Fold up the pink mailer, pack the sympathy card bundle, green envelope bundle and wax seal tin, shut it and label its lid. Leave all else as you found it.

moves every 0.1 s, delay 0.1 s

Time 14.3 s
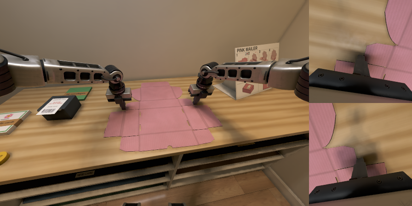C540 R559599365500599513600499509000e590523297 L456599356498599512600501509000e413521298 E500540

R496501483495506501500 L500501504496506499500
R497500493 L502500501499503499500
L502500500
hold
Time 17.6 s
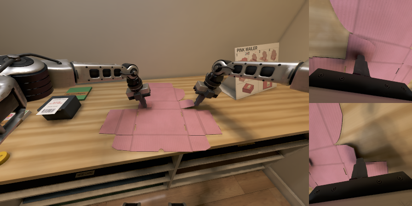C540 R557593358473596505596527500000e599523291 L487597358525597505597475500000e426526304 E500540

R472489500500500509500
R459490500500499500500
R452494501500499494500
R453501501500500492500
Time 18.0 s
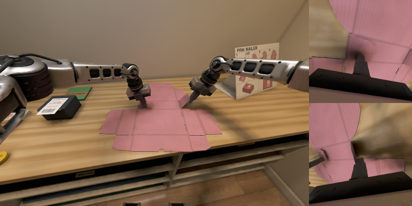C540 R544588358465593505593536500000e599524292 L487597358525597505597475500000e426526304 E500540

R458513501500500493500
R468523501500500494500
R481524500
R491518500e492506504
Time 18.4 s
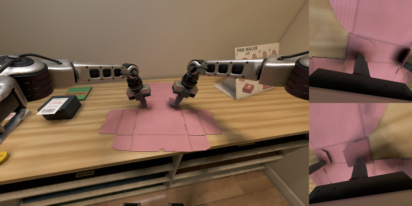C540 R528594358474597505597526500000e586522299 L487597358525597505597475500000e426526303 E500540

R498510501e497501501
hold
hold
R502485489500500498500 L499485487500500502500
